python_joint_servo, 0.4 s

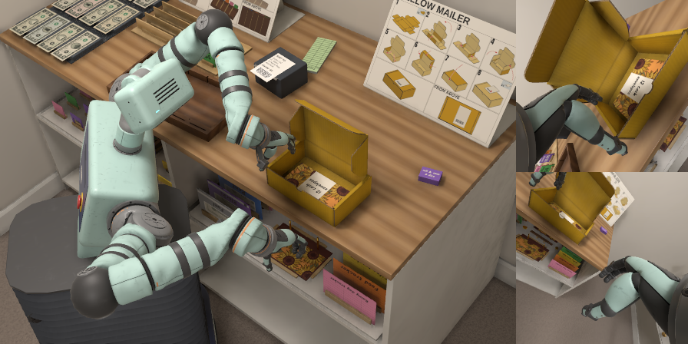R joints 77 138 -44 127 147 -59 10, 430 -353 971, -1 0 -100, 91 41 -1, 56, tips 13 5 104, 18 74 105, 3 73 105. L joints 150 33 -100 106 137 -114 157, 478 -4 918, -7 15 -99, -89 -46 -1, 81, tips 13 8 104, 18 -87 104, 4 -89 104. Torso joints 86. Base. Camera 322 -1284 2230, 6 69 -72, 98 -16 -8
right.servo_j([1.338, 2.402, -0.767, 2.217, 2.564, -1.032, 0.182])
right.gripper.move(0.056)
right.move_thumb(0.013, 0.005, 0.104)
right.move_index(0.018, 0.074, 0.105)
right.move_middle(0.003, 0.073, 0.105)
left.servo_j([2.620, 0.580, -1.738, 1.847, 2.390, -1.996, 2.749])
left.gripper.move(0.081)
left.move_thumb(0.013, 0.008, 0.104)
left.move_index(0.018, -0.087, 0.104)
left.move_middle(0.004, -0.089, 0.104)
torso.move(0.086)
base.move(0.000, 0.000, 0.000)

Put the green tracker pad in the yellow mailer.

right.servo_j([1.337, 2.401, -0.766, 2.218, 2.561, -1.031, 0.183])
right.gripper.move(0.057)
right.move_index(0.018, 0.073, 0.105)
left.servo_j([2.564, 0.882, -1.620, 2.269, 2.236, -1.963, 2.631])
left.move_index(0.018, -0.088, 0.105)
left.move_middle(0.004, -0.088, 0.105)
